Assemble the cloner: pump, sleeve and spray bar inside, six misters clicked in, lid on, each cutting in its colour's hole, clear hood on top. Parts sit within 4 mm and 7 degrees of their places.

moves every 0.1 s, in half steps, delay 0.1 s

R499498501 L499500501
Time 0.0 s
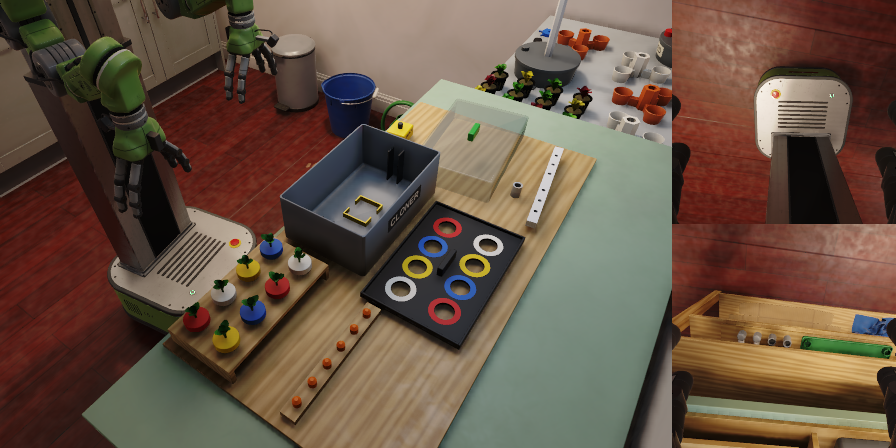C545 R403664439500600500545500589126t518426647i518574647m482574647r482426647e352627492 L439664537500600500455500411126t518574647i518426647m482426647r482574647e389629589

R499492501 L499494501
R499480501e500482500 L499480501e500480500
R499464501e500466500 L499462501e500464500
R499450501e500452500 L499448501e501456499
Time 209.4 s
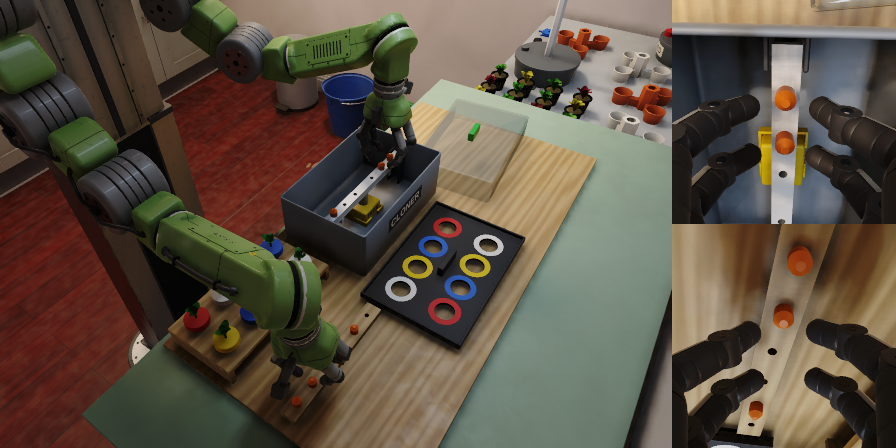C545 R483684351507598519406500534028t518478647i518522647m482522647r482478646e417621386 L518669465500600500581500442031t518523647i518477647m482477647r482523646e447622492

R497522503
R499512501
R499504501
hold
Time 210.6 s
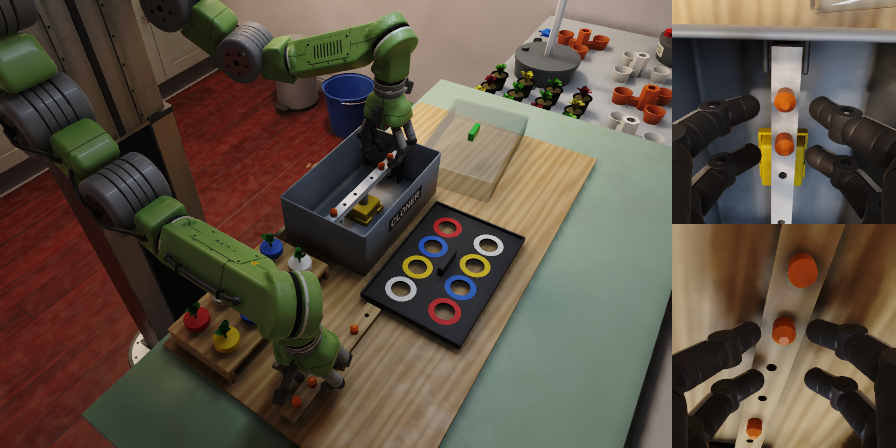C545 R483689351507598519406500534028t518478647i518522647m482522647r482478646e417623386 L518669466500600500581500442031t518523647i518477647m482477647r482523646e447622492

R497496503
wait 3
Rt500505500i500495500m500495500r500505500
hold
Rt500505500i500495500m500495500r500505500
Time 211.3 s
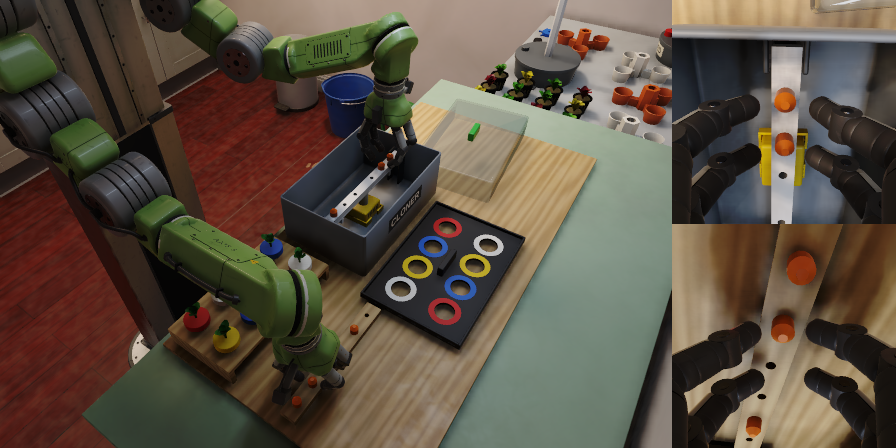C545 R483688351507598519406500534026t518479647i518521647m482521647r482479646e417623386 L518669466500600500581500442031t518523647i518477647m482477647r482523646e447622492

Rt500505500i500495500m500495500r500505500
Rt500505500i500495500m500495500r500505500
Rt500505500i500499500m500495500r500505500
Rt501500500i500500499m500495500r500505500
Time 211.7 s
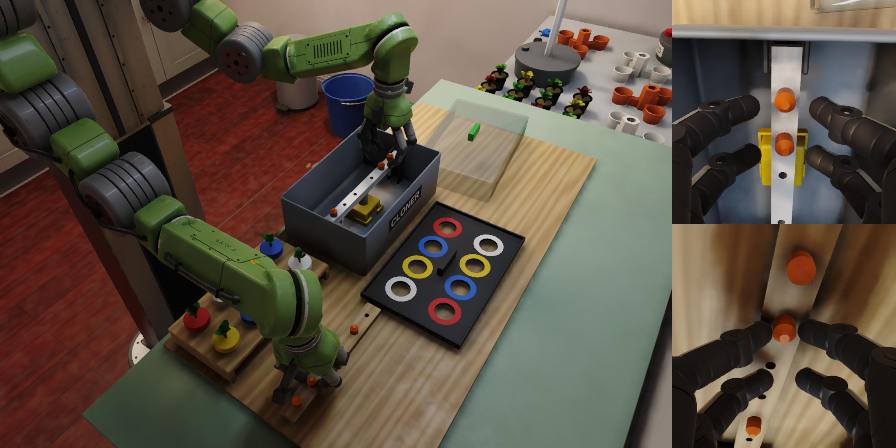C545 R483688351507598519406500534015t518486647i518517647m482514647r482485647e417623386 L518669466500600500581500442031t518523647i518477647m482477647r482523646e447622492

Rm500495500r500505500
Rm500495500r500505500
Rm500494500r500505500
Rr500505500
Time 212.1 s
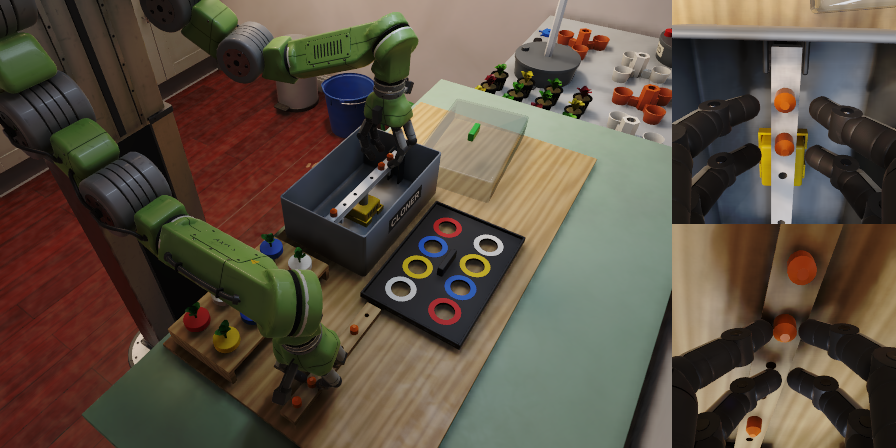C545 R483688351507598519406500534016t519486647i518517647m482509647r482491647e417623386 L518669466500600500581500442031t518523647i518477647m482477647r482523646e447622492

Rt499504499i500495499m500496498r500504498
Rt499506498i500493498m500494497r500506497
hold
R500484506m500495497r500505497 L499508501
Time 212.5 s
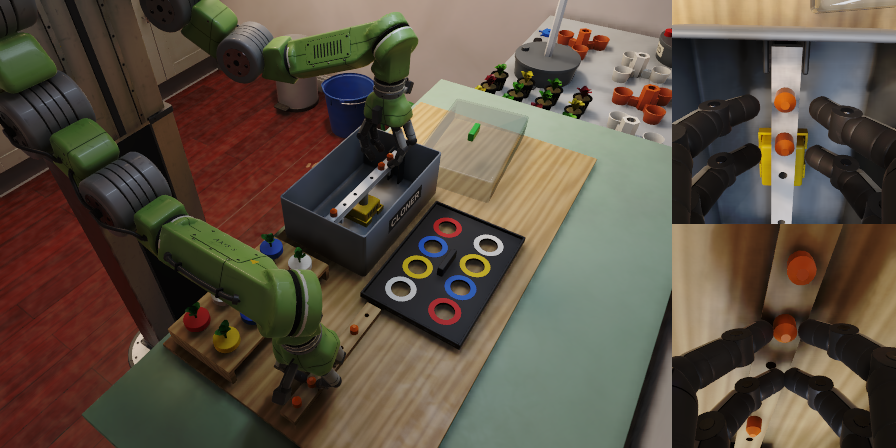C545 R483688351507598519406500534015t518487647i518517647m482506647r482493646e417623386 L518669466500600500581500442031t518523647i518477647m482477647r482523646e447622492

R500458514 L499522501
R505442537501504499500t500504498i500493498m500494497r500506497 L499530501
R511444572501506499500 L499530501
R513450598501508501500i500494498 L499520501
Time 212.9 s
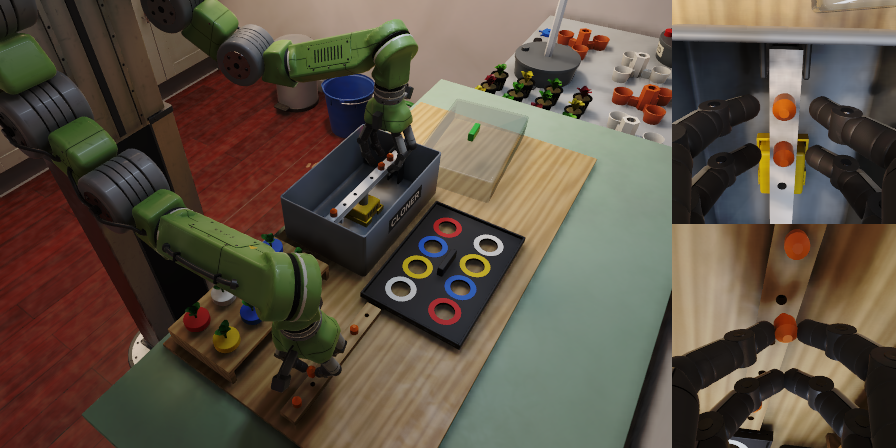C545 R484681355508598519406501535012t518488646i518516646m482506646r482494646e416622388 L518673466500600500581500442031t518523647i518477647m482477647r482523646e447624492

R516454606501508501500 L498508504
R519456607501510501500
R519456607500510500500
R516456604500508500500
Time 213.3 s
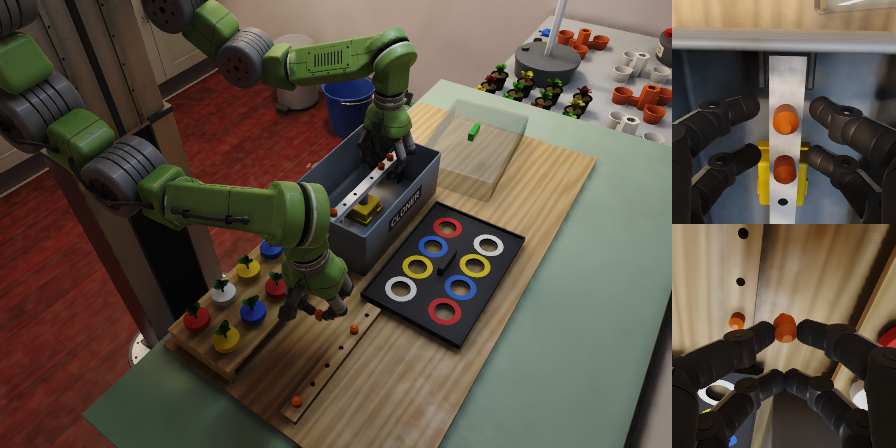C545 R487673373509598519408500540012t518488646i518515646m482506646r482494646e414624398 L518676466500600500581500442031t518523647i518477647m482477647r482523646e447625493

R515456605503508500500
R515454605503508500500e506488533
R517454605503510500500e509486533
R517464605501510501500e512490533
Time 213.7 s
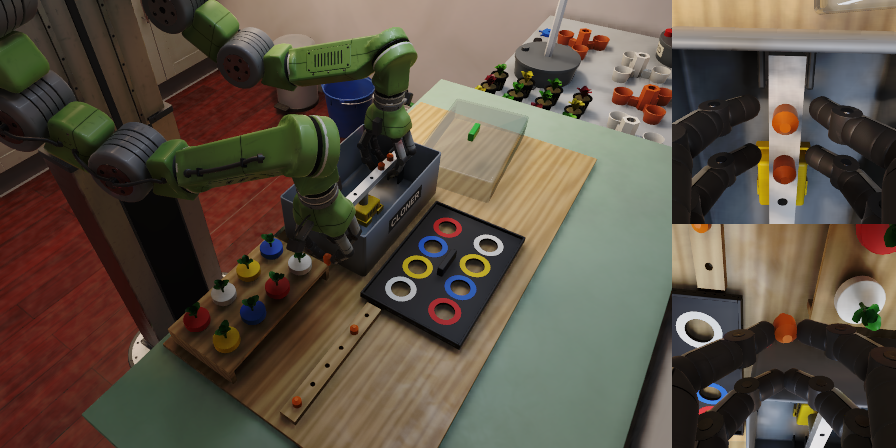C545 R490664395510598518411500546012t518488646i518515646m482506646r482494646e413623407 L518676466500600500581500442031t518523647i518477647m482477647r482523646e447625493

R516478606500508500500e512500536 L497500500
R516496606501508499500e508504537
R516518606501510499500e509514536 Le501500499
R513534598503508500500
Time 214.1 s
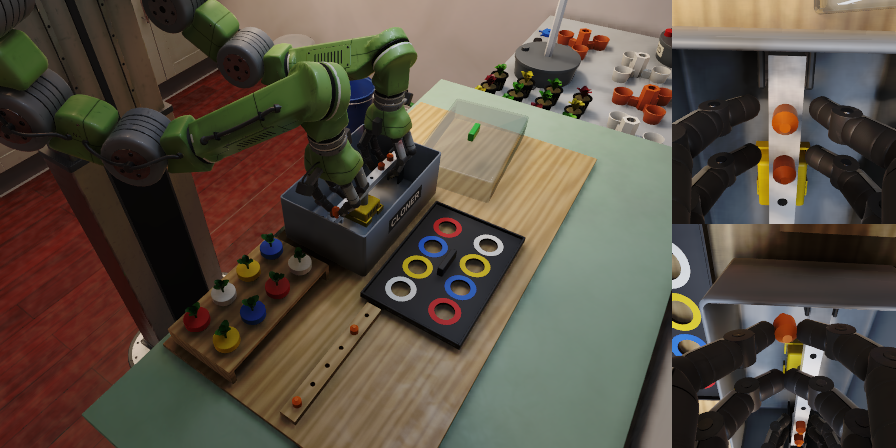C545 R495658420511598517415501553012t518488646i518515646m482506646r482494646e415622414 L518676466500600500581500442031t518523647i518477647m482477647r482523646e447625493

R512536582501506499500
R506530555501504499500
R501520524
R498508504
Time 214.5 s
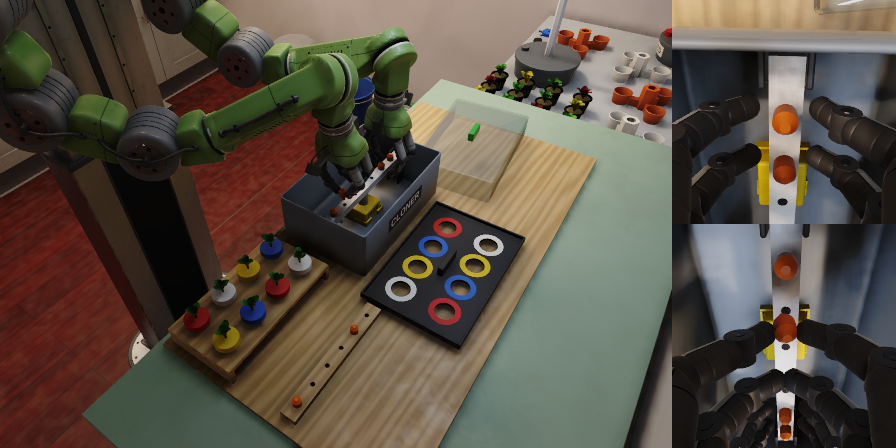C545 R498665437512598517418500557012t518488646i518515646m482506646r482494646e417625420 L519676466500600500581500442031t518523647i518477647m482477647r482523646e447625493

hold
hold
hold
hold
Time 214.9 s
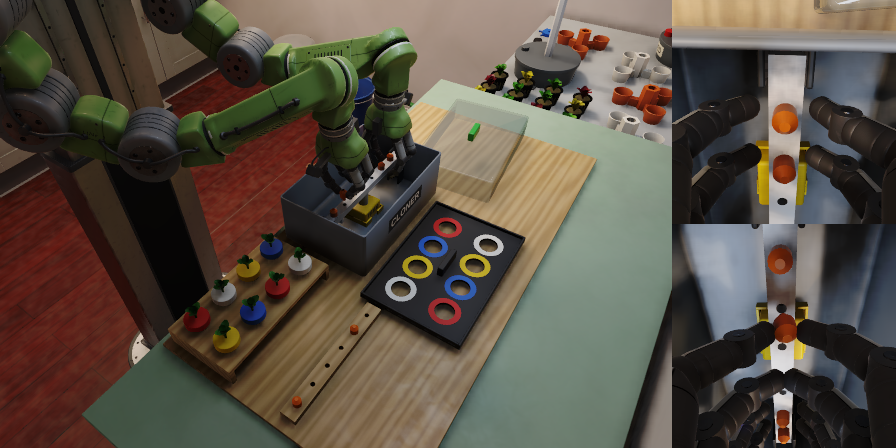C545 R498666438512598517418500557012t518488646i518515646m482506646r482494646e417626420 L518676466500600500581500442031t518523647i518477647m482477647r482523646e447625493

hold
hold
R497500497
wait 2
R496498498
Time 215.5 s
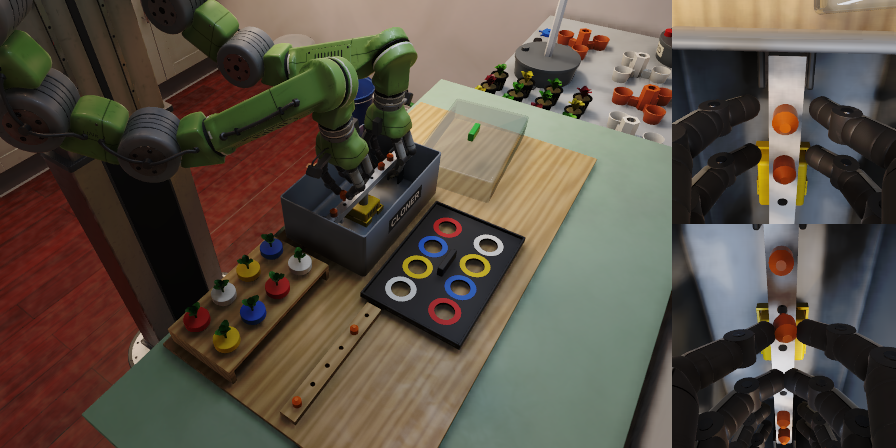C545 R498666438512598517418500557012t518488646i518515646m482506646r482494646e417626420 L518676466500600500581500442031t518523647i518477647m482477647r482523646e447625493

hold
hold
R499500499506502503500
R500500497511502506500
R502500496513500507500
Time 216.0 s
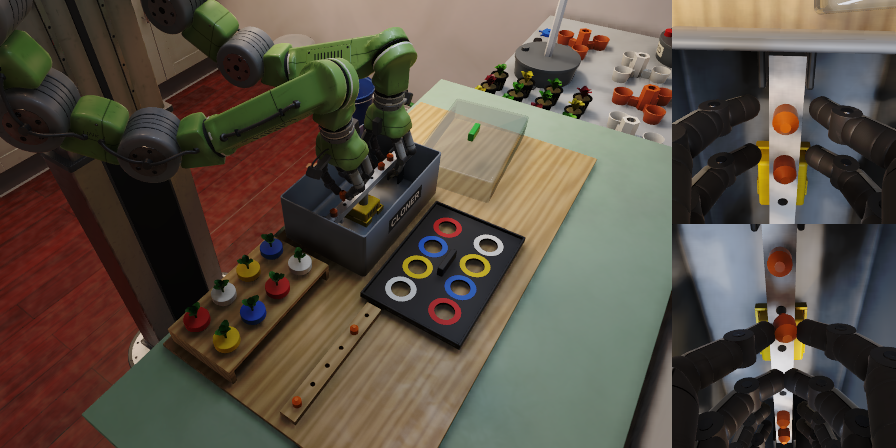C545 R498666438511598519418498558012t518488646i518515646m482506646r482494646e417626420 L518676466500600499581500442031t518523647i518477647m482477647r482523646e447625493

R500500497511500506500
R500498497506500503500
hold
L497498500
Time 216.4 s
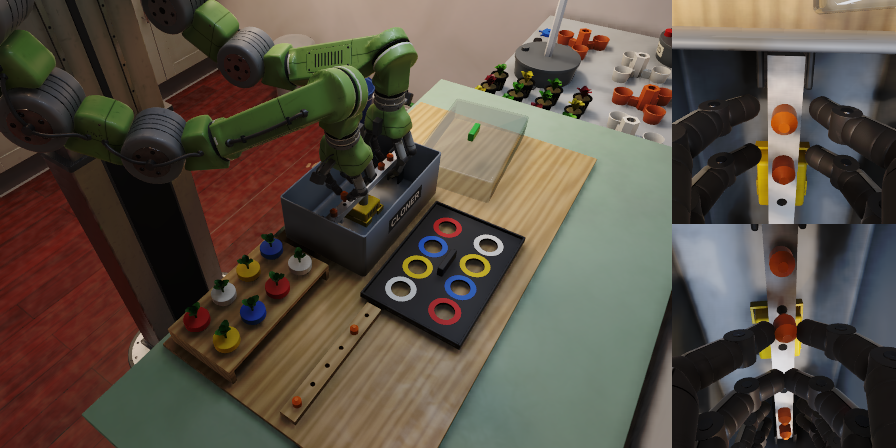C545 R499666437507596525418491557012t518488646i518515646m482506646r482494646e419625418 L519676466500600500581500442031t518523647i518477647m482477647r482523646e447625493

hold
R497500500t500508497i499489496m500489495r500511495 Lt500497500i500504500m500503500r500498500
R497504500t501520490i499472486m500473484r500526484 L497500500t500495500i500506500m500505500r500495500
R496506501t501531480i500457471m500459467r500541468 L497502497t500495500i500506500m500505500
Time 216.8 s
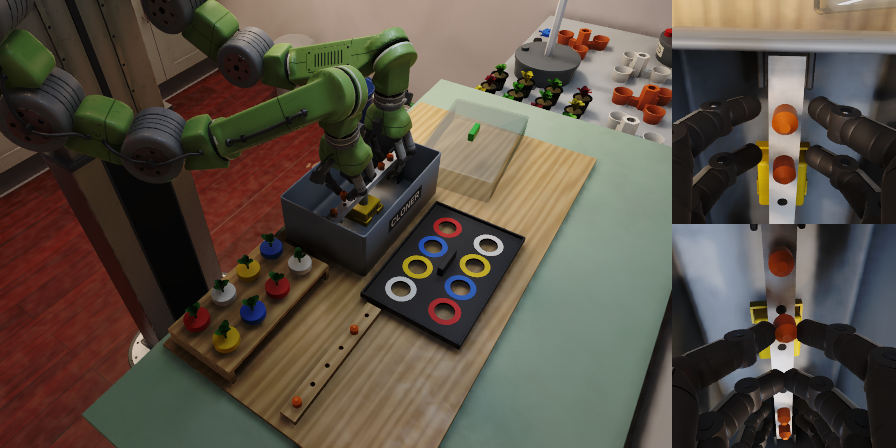C545 R499666437507596525418491557010t518489646i518515646m482505646r482494646e419625418 L519676466500600499581500442027t518522647i518478647m482478647r482522646e447625493

R496506501t500536474i500451461m500454457r500546458 Lt500495500i500506499m500505500r500495500
R496504501t500535475 L499502499t500495500i500506499m500505500r500495500
R497502500r500545459 L499500499t500498500i500501500m500505500r500495500
Rt500534476 Li500502500m500502500r500499500
